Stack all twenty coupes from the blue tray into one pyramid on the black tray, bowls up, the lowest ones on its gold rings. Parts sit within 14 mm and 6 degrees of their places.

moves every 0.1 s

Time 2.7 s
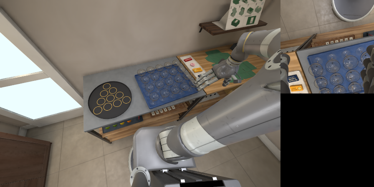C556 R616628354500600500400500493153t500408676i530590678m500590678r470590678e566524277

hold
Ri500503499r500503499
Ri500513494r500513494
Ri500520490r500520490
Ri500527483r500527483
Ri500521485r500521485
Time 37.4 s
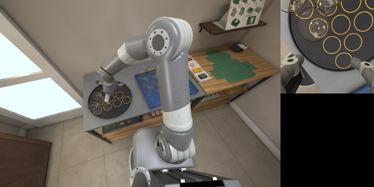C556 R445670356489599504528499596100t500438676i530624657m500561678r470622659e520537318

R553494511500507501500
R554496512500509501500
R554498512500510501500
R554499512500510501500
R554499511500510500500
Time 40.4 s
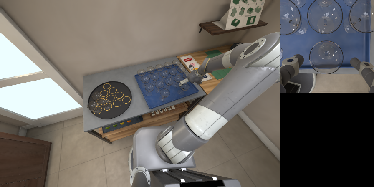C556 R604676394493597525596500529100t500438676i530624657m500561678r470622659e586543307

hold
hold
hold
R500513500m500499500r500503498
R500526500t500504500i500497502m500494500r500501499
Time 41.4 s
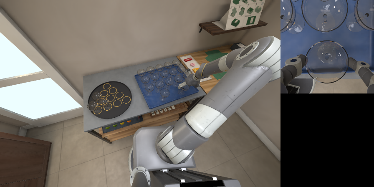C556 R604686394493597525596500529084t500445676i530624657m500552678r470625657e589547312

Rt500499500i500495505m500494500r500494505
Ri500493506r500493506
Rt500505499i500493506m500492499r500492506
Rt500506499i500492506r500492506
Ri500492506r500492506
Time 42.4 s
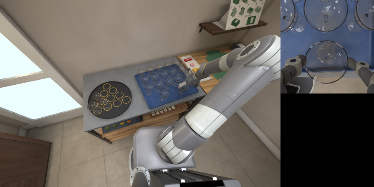C556 R603683393493597525596500529084t500444676i530607671m500550678r470603672e588546310

R494472492i500499500m500492500r500496502
R488464488500497500500i500498501
R481459484500494501500i500497502
R475458484500491501500i500496502
R470459486499488500500e478479473
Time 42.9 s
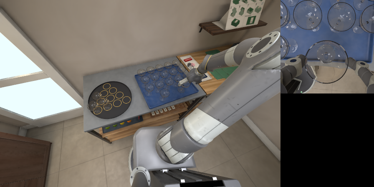C556 R594662386490596525592499539084t500444676i530603673m500551678r470600674e578534298

R464464489499486500500
R459469492499485501500i500498501
R453476495499484501500
R450482498500483501500
R449489499500482501500
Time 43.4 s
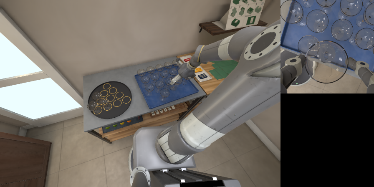C556 R572649382485597521579499561083t500444676i530601674m500551678r470600674e565526289

R449493500499482501500
R450496500499482501500
R451498500500482501500
R453499501500482500500e500502506
R454500501500481500500
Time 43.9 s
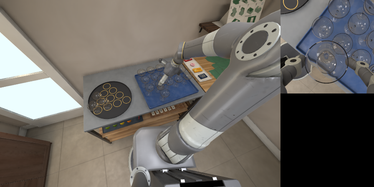C556 R545647382479597514553500585083t500444676i530601674m500551678r470600674e561525290

R455501501500482501500
R454501501500482501500
R454501500500482501500
R455502500500482500500
R456503501500482500500
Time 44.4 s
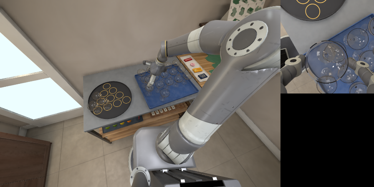C556 R517648381475597504517500598083t500444676i530601674m500551678r470600674e560528298

R455503501500482501500
R454505500500482501500
R454507501500482500500e498513528
R453509501500482500500e496515531
R453511501500482501500e492516532
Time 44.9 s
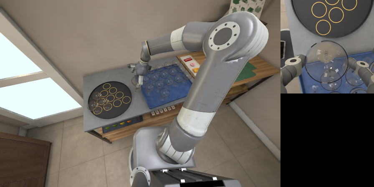C556 R492653381475597495483501598083t500444676i530601674m500551678r470600674e558534313

R451512500501482501500e488518533
R450513499501482500500
R450514500501483500500
R449515500500484501500
R449516499500485501500
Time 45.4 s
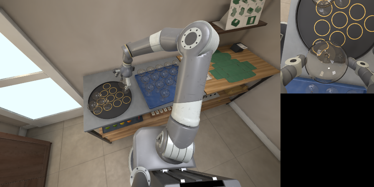C556 R464661381478597487451501587083t500444676i530601674m500551678r470600674e547546332

R450518499501485500500
R450519499501486500500
R452520498501488501500
R455522497501491501500e469528519
R460523496501494500500
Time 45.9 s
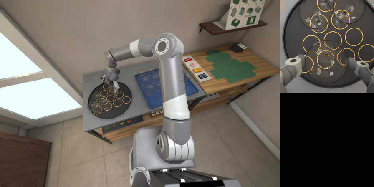C556 R438673379481597482433501574083t500444676i530601674m500551678r470600674e528561344

R468522496
R477519496
R486513496
R493508497500500501500
R497504499
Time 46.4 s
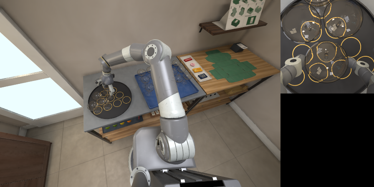C556 R428681377482597482432500573083t500444676i530601674m500551678r470600674e519569348

hold
hold
hold
hold
R499506497
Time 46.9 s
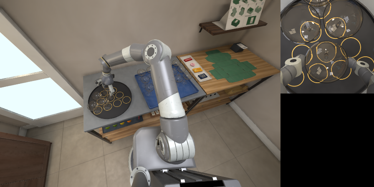C556 R428681377481597482432500573083t500444676i530601674m500551678r470600674e519569348

R498513495
R499512496
R499507499t500504500m500494499
R500502500501500500500t500501500m500498500
R500500500501500499500t500499500m500501500
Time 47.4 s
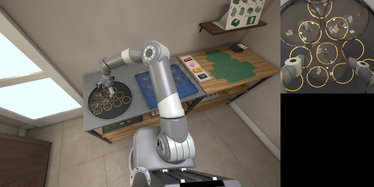C556 R427686376482597483432500573085t500444676i530601674m500551678r470600674e517571348

R500500500501500499500t500498500m500502500
Rt500497500m500503500
Rt500496500m500505500
R500499500t500495500i500512493m500507500r500512493
R501495501t500497500i500516490r500518489
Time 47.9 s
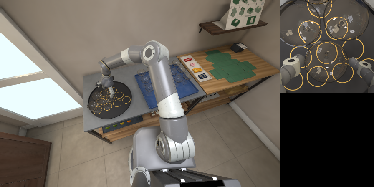C556 R427685376482597484432500573096t500439676i530607670m500557678r470606670e517570348

R503490501t500499500i500516489r500518488
R504482501i500513490r500512490
R504475501t500498500i500509493m500502500r500508494
R513473504t500498500i500506495r500505496
R527477506500501500500
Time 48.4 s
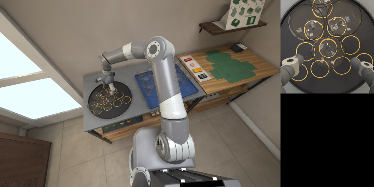C556 R431675377482597484432500573100t500438676i530624658m500560678r470624658e521564345

R539482508500508500500r500501499e531481492
R543486509499515500500i500502498
R541490508499518500500
R538494508499518500500
R535496507499518500500
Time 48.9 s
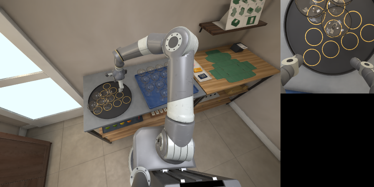C556 R452668382478597489453500588100t500437676i530623659m500561678r470625657e537553339

R533497507500518500500
R531498506500518499500
R529498505500518500500
R528499506500519500500
R528499506499519500500e511490488
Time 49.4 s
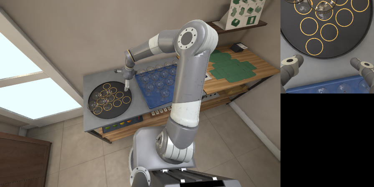C556 R470667386475597498490500600100t500437676i530623659m500561678r470625657e545545331

R526499505499518500500e510491488
R526499504500518500500e507490487
R525500504500518500500
R524499504500518500500
R524500505500518499500
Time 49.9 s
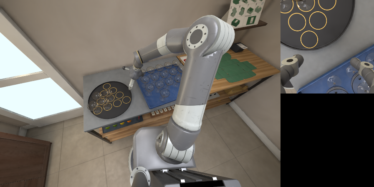C556 R484667389476597506526500597100t500437676i530623659m500561678r470625657e549539324

R524500505500518500500
R523499504500518500500
R524499504500518500500
R523500504500518500500
R523500504500518500500
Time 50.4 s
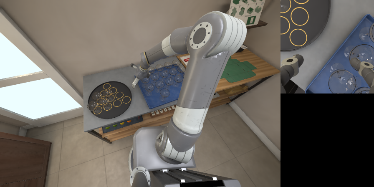C556 R497667391479597514557501582100t500437676i530623659m500561678r470625657e549535318

R523500504500518499500
R523500504500519499500
R522499505501519500500
R523500505501518500500
R524500504500518500500
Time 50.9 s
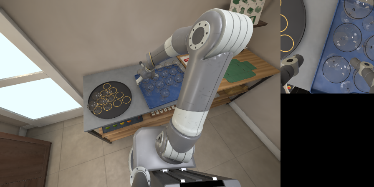C556 R510667394485597521582500557100t500437676i530623659m500561678r470625657e546532313

R523500504500518500500
R523500505500518499500
R523500505500518499500
R524500505500518500500e498499499
R525500505500519500500e499499499
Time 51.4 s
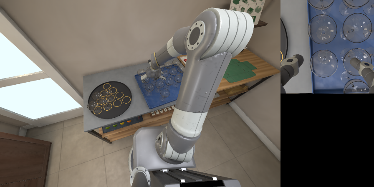C556 R522667397492597524596501528100t500437676i530623659m500561678r470625657e544531311

R526501505500519499500
R524501506500518499500
R525501506500518500500
R528501506501518500500
R530501506501518499500
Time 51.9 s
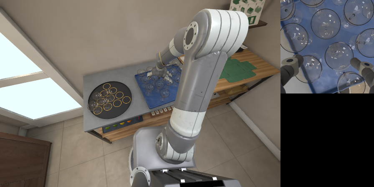C556 R538667401502597526599501489101t500437676i530623659m500561678r470625657e542531312

R529501506500518499500
R531503507500519500500
R534504509500519500500
R539507509500518499500
R540509509500516499500
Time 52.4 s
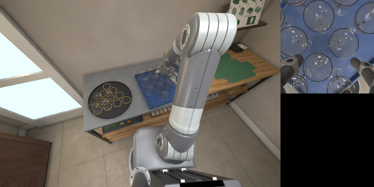C556 R557670405511597523590500456101t500437676i530623659m500561678r470625657e542534317

R536512508500511500500e512510514
R531512507500505500500e515510512
R522511505e511508509
R512508503
R505504502501500499500
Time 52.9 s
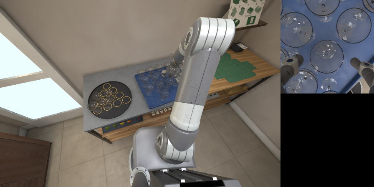C556 R569675408513597522586500449101t500437676i530623659m500561678r470625657e548539323

hold
R500500499
hold
R500502500t500501500i500502498m500499500
R500513500t500504500i500500499m500494500r500497502
R499524500i500502498m500497500r500501500
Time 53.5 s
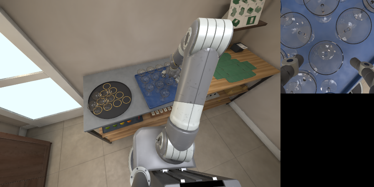C556 R570678408513597522586500449098t500438676i530622659m500559678r470624658e548540325

R499524500t500511500m500490500r500501499
R500517500t500510500m500488500
R501508500t500508500m500489500
Rt500497500i500502498m500498500r500499501
Rt500500501i500499501m500494499r500495504
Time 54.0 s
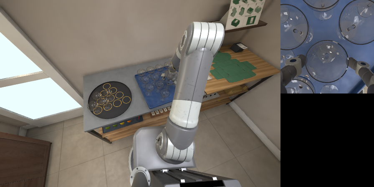C556 R569685408513597523586500449085t500444676i530622660m500552678r470625657e548544330

Rt500501500i500495504r500493506
Rt500506500i500494505m500492500r500492506
Ri500494505m500493500r500492506
Ri500494504r500492506
Rr500492505
